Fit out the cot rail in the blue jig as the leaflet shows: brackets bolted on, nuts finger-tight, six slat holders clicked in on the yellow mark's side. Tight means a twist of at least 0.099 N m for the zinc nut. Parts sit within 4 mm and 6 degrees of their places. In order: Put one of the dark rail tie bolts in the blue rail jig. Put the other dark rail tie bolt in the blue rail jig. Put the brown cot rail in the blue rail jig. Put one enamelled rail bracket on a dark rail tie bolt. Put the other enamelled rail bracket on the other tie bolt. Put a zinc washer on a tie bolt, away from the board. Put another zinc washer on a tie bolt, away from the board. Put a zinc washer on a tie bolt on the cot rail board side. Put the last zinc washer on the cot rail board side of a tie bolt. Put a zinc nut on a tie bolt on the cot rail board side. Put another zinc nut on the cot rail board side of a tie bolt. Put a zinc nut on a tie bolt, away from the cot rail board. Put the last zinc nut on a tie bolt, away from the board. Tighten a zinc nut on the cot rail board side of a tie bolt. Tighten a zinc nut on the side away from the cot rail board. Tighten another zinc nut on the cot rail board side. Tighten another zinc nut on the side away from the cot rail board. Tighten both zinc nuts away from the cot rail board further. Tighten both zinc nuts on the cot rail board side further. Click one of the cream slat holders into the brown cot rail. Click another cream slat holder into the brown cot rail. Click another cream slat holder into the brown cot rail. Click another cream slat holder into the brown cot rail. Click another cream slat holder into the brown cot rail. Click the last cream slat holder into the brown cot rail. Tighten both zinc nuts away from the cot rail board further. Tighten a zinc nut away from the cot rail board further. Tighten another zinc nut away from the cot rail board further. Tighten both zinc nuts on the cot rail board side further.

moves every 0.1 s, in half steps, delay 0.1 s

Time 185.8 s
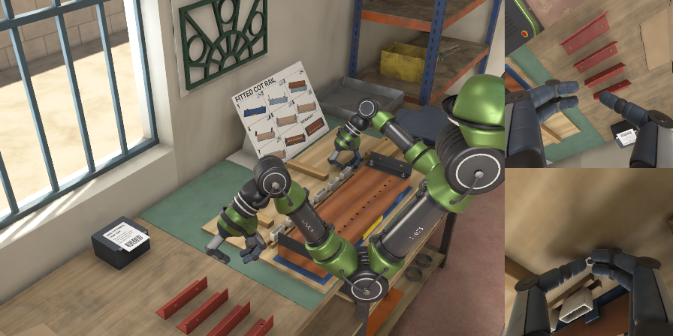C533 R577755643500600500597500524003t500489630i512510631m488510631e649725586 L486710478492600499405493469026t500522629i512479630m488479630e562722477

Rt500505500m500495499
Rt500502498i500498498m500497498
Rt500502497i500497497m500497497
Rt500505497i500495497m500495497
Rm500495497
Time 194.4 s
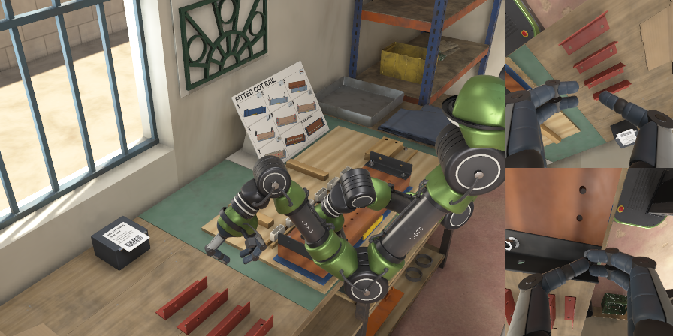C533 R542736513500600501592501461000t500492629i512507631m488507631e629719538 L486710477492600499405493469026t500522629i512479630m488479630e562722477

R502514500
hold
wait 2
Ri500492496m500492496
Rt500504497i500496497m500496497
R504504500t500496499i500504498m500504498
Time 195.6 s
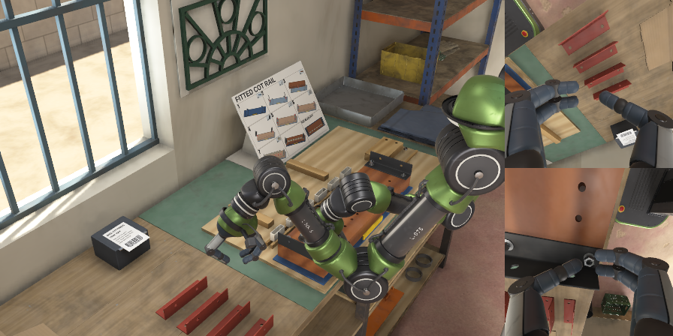C533 R542739513499600501592501461018t500482629i512517630m488516630e630719538 L486710477492600499405493469026t500522629i512479630m488479630e562722477

R502496500
R502484500
R502468500
R502458500t500501500
R502458500t500502500
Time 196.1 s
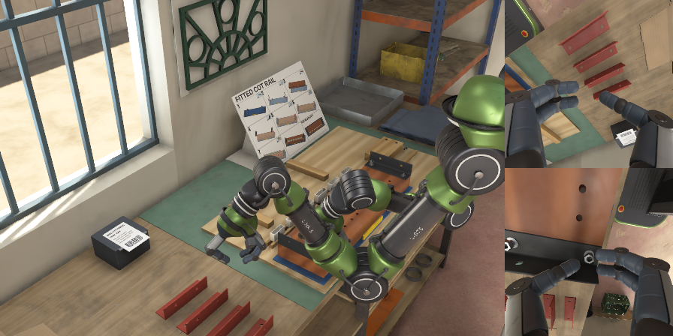C533 R542736513499600500592501461020t500480630i512517630m488517631e629719538 L486710477492600499405493469026t500522629i512479630m488479630e562722477

R502470500
hold
Rt500501500
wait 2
R502496500 L502494500
R502488500e498490500 L502488500e496490500
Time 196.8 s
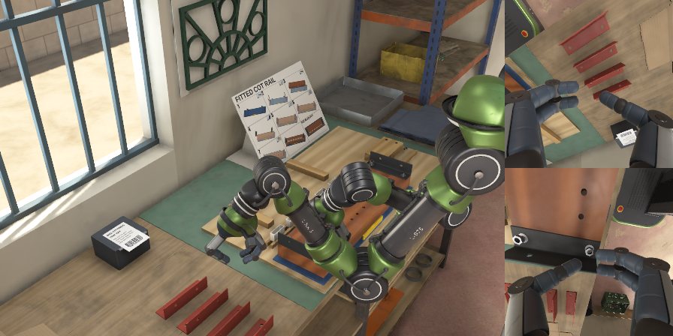C533 R542731513500600501592501461018t500482630i512517630m488517631e627717537 L486710477492600499405493469026t500522629i512479630m488479630e562722477

R502476500e498478500 L502476500e498478500
R504464500e498462500 L504464500e500464500
R504452500e498452500 L504450500e498452500
R504440500e496446500 L504440500e494444501
R502432500e492442497 L504432500e488440501
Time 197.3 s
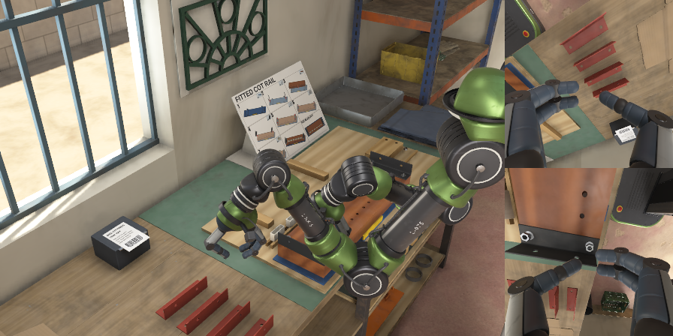C533 R542726513500600501592501461018t500482630i512517630m488517631e627712537 L486705477493600499405493469026t500522629i512479630m488479630e561717477

R502436500e494444497 L502436500e492442501
R502442500e496444500 L502442500e494444501
R504446500e498446500 L502446500e498446500
R504448500e498446500 L504448500e500448500
R504446500e498446500 L504446500e498446500
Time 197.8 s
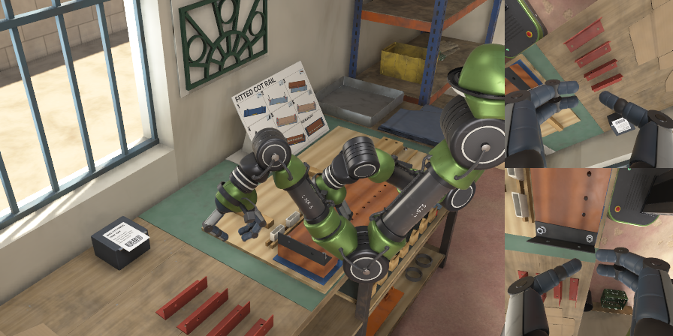C533 R542713513500600501592501461018t500482630i512517630m488517631e626701537 L485692477493600499405493469026t500522629i512479630m488479630e560705477

R502448500e498446500 L504448500e500448500
R502446500e498446500 L504446500e498446500
R502448500e498446500 L504448500e500448500
R504448500e498446500 L504446500e498446500
R504446500e498446500 L502446500e498446500
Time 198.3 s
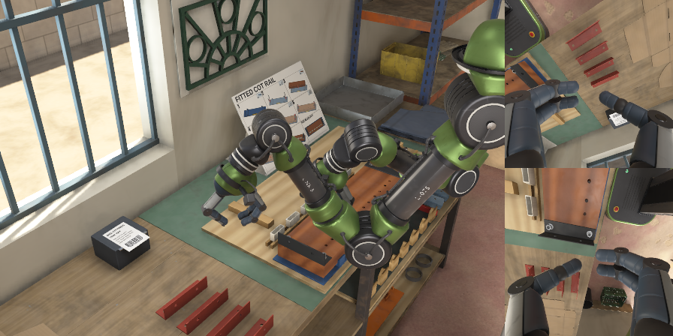C533 R542702513500600501592501461018t500482630i512517630m488517631e626690537 L486681477493600499405493469026t500522629i512479630m488479630e560694477

R504446500e498446500 L502444500e498446500
R502446500e498446500 L502446500e498446500
R502446500e498446500 L504446500e498446500
R502448500e498446500 L504446500e498448500
R504448500e498446500 L504446500e498448500
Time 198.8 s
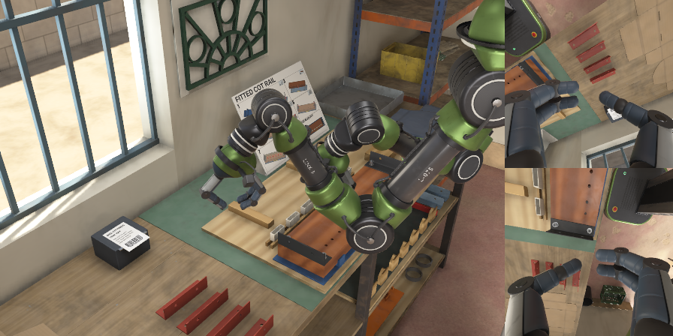C533 R542691513500600501592501461018t500482630i512517630m488517631e627679537 L485670477492600499405493469026t500522629i512479630m488479630e560683477

R504448500e498448500 L504448500e500448500
R504450500e500448500 L504450500e500448500
R504458500e502450502 L504458500e506452499
R504470500e502460502 L504468500e506462499
Re502476502 Le504476498
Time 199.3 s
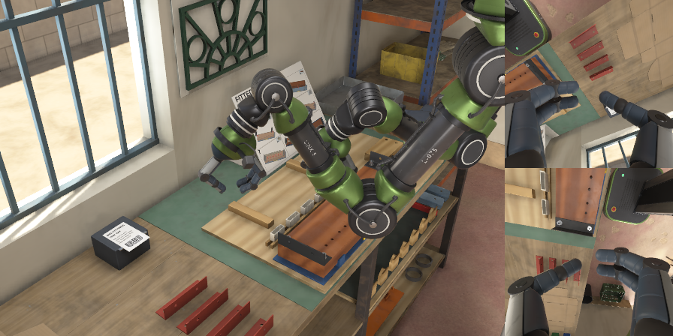C533 R542681513500600501592501461018t500482630i512517630m488517631e627668537 L485660477493600499405493469026t500522629i512479630m488479630e561672477

hold
R502496500
hold
hold
hold
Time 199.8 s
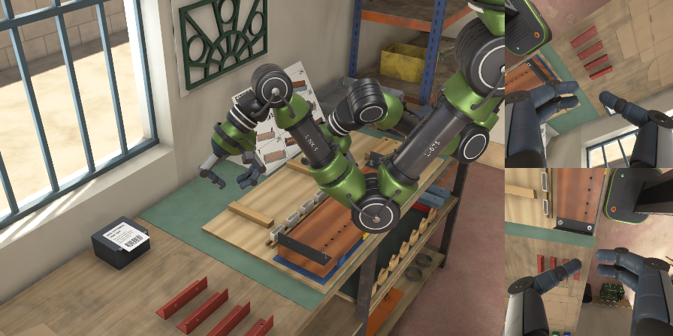C533 R542679513500600501592501461018t500482630i512517630m488517631e627665537 L486658478493600499405493469026t500522629i512479630m488479630e562669477

R513502513500512500500 L507526511500502498500
R521510527500524500500t500503498i500498499m500498499 L510562521500504496500
R533518546500540500500t500501500i500500501m500499500 L512602536498508496500
R541524561500552502500t500503499i500498500m500498500 L515624544498510496500
R551530580500566504500t500499501i500500501m500500501 L516638550500512496500
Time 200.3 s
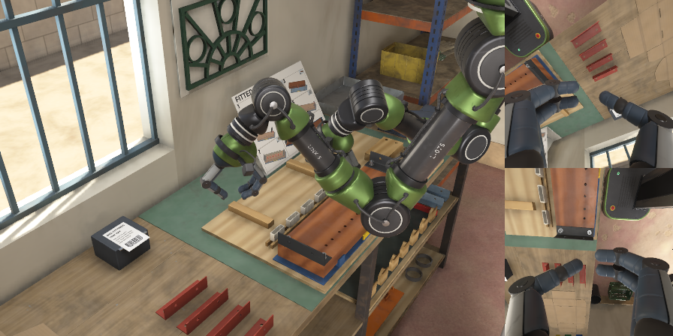C533 R545681518500600500585501447016t500483629i512516631m488516630e629666538 L486669481495600499404495472026t500522629i512479630m488479630e567672477

R562536596499576508500 L518644550501512494500
R572544609498582514500 L518644550501512494500
R579548618498584522500 L517640548500512496500
R583550624497584528500 L515620542500510496500
R584552626496582534500 L512596534502508498500
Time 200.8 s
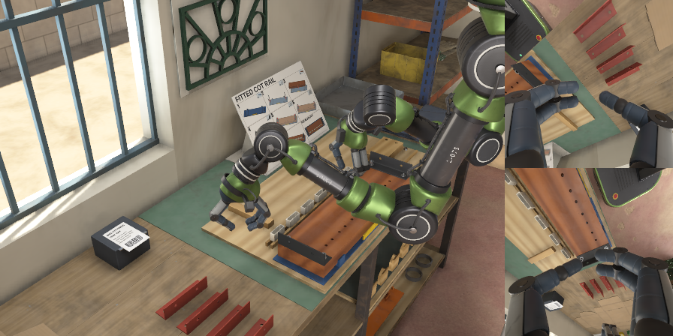C533 R558690539490600500543505410016t500483630i512516631m488516631e642674547 L489700492499600499402499480026t500522629i512479630m488479630e583677477

R586552627494580534500 L510558521
R586552627492580533500 L505528511
R584552626488580533500
R581552624486582533500
R579550618482584532500
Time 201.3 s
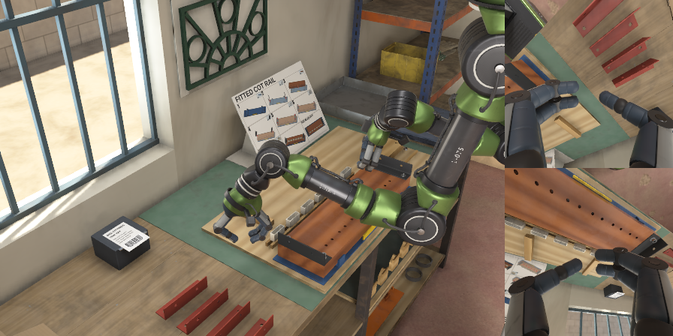C533 R574701566468594506484501401016t500483630i512516631m488516631e667680557 L490710495500600500401500483026t500522629i512479630m488479630e588678477

R576546611479584530500
R572544607477584528500
R569542602477584528500
R565542598475584525500
R562540594475584525500
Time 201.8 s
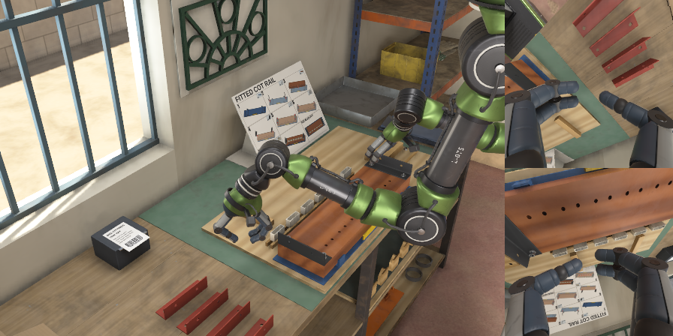C533 R589711590454588515432477430016t500483630i512516631m488516631e684680557 L490710495500600500401500483026t500522629i512479630m488479630e588678477

R558538589475584525500
R557536587475584525500
R557534585475584523500
R555534583475584523500
R555534581475584523500
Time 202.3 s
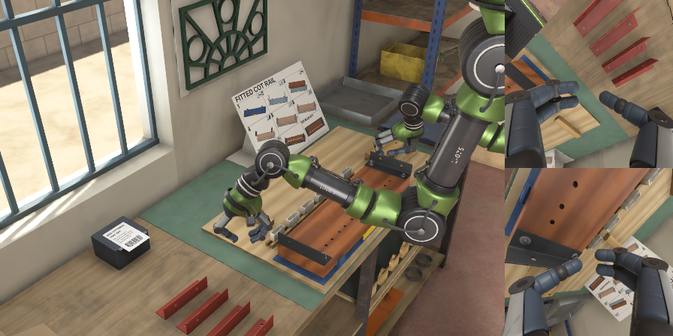C533 R601719610452583528412453487016t500483630i512516631m488516631e687679552 L490710495500600500401500483026t500522629i512479630m488479630e588678477

R553534581477586524500
R553534581477586522500
R551534580477586522500
R551532582475586521500
R551532582476586519500
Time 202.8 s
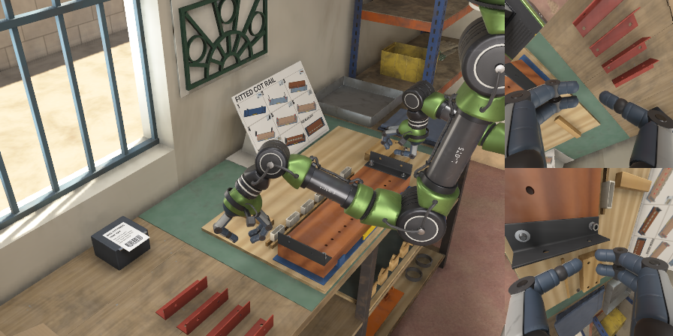C533 R611726628460582542433443547016t500483630i512516631m488516631e682679550 L490710495500600500401500483026t500522629i512479630m488479630e588678477

R553532582474586517500
R553534584472584515500
R553534586470584515500
R554534589468584513500
R556534591465584510500
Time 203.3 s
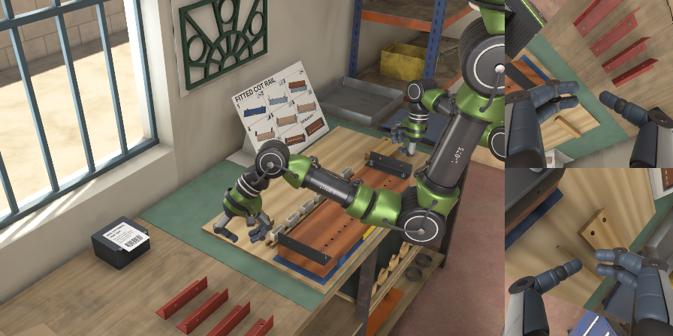C533 R622734646477587544483452586016t500483630i512516631m488516631e673680559 L490710495500600500401500483026t500522629i512479630m488479630e588678477

R556534593461582506500
R556534595458576501500
R554534593454568499500
R551530584452554497500
R544524571454544497500
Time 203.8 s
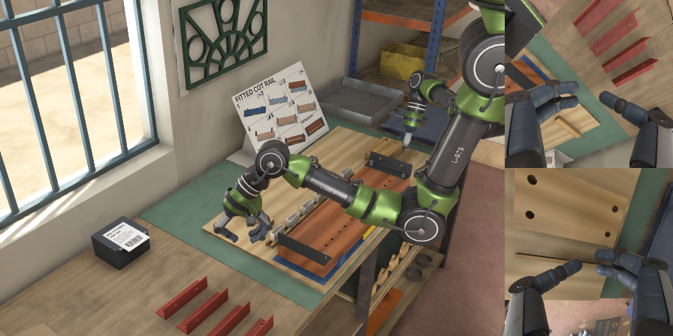C533 R634742666496597523536480591016t500483630i512516631m488516631e667677583 L490710495500600500401500483026t500522629i512479630m488479630e588678477

R534518556462532498500
R526512539472524497500
R516506522484514498500
R507500507492506499500
R502498500
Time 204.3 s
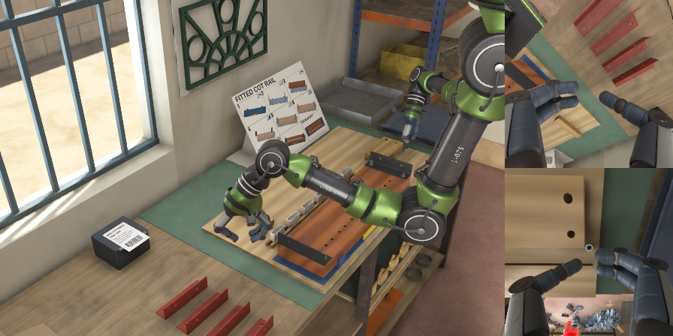C533 R640746676500600500554500584016t500483630i512516631m488516631e665666608 L490710496500600500401500483026t500522629i512479630m488479630e588678477

hold
hold
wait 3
R498498496 L500500496
hold
hold
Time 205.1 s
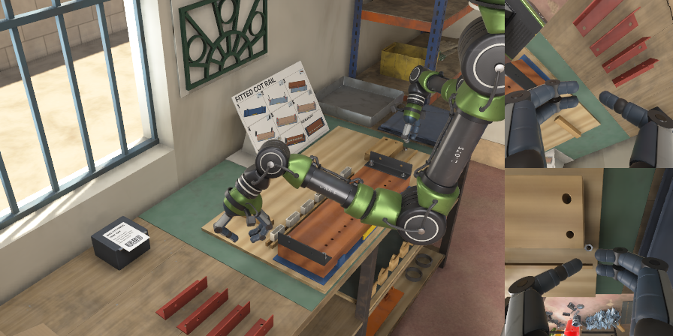C533 R640746676500600500554500584016t500483630i512516631m488516631e665665609 L490710496500600500401500483026t500522629i512479630m488479630e588678477

L500500498
L500500498
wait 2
R500504498500490500500
R500510500500480500500
R498518502500470500500
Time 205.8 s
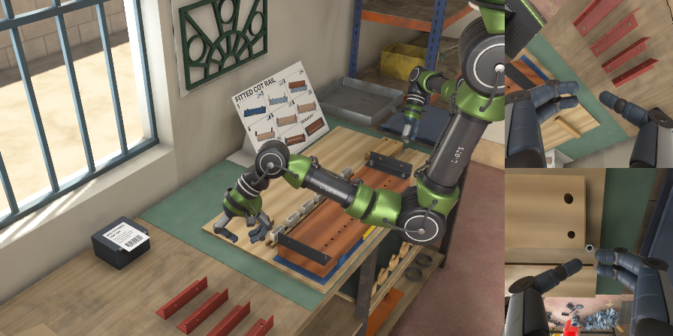C533 R640746675500600500552500586016t500483630i512516631m488516631e664665609 L490710495500600500401500483026t500522629i512479630m488479630e588678477

R498522504502466500500
R498528502502468500500
R498530502500474500500
R500528498500484500500
R500522498
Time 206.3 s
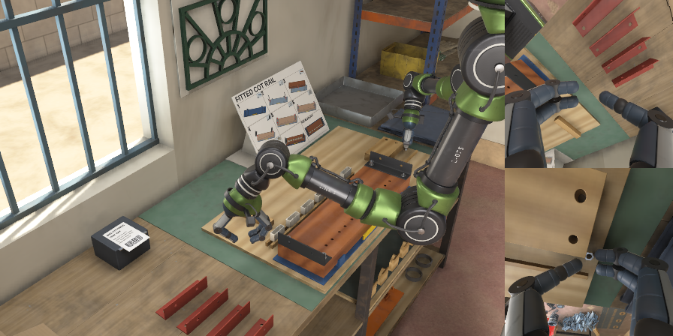C533 R639752676500600500532500595016t500483630i512516631m488516631e662660616 L490710495500600500401500483026t500522629i512479630m488479630e588678477

hold
R500504498
hold
hold
hold
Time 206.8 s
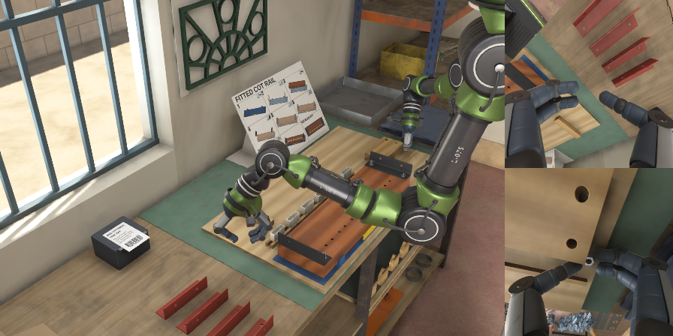C533 R639755676500600500530500595016t500483630i512516631m488516631e661657619 L490710495500600500401500483026t500522629i512479630m488479630e588678476

Rt500504500i500495500m500495500
Rt500505500
Rt500505500i500494500m500494500
Rt500505500i500494499m500494499
Rt500505500i500494500m500494500
Rt500505500i500495500m500494500
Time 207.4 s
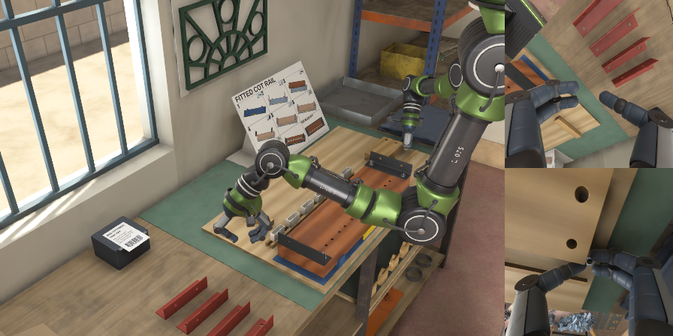C533 R639755676500600500530500595004t500489630i512509631m488510631e661657619 L490710495500600500401500483026t500522629i512479630m488479630e588678476

Rt500503500i500495500m500498500
Rt500502498i500498498m500498498
Rt500503497i500498497m500497497
Rt500505497i500496497m500495497
Rt500506498i500495498
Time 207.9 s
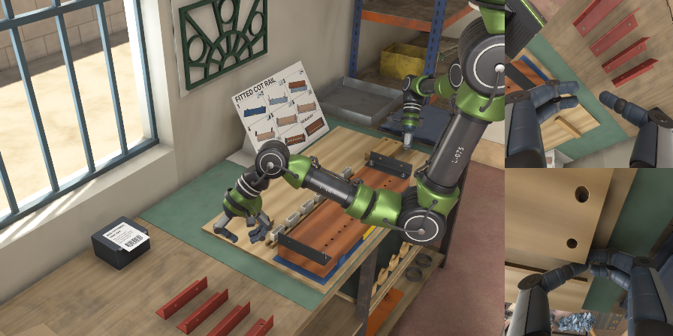C533 R639755676500600500530500595000t500491629i512507631m488508631e661657619 L490710495500600500401500483026t500522629i512479630m488479630e588678476

Rt500506498i500495498m500494498
Rt500507497i500494497m500494497
Rt500507496m500493496
hold
Rt500508495i500493496m500492495
hold
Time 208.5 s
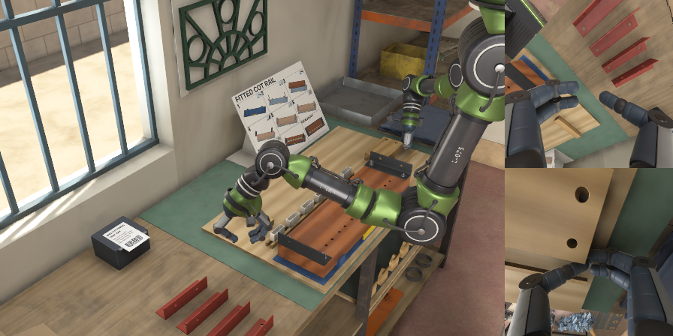C533 R639755676500600500530500595000t500492629i512507631m488508632e661657619 L490710495500600500401500483026t500522629i512479630m488479630e588678477

hold
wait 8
R502492498
R502482498
R502470498
R502460498502500500500
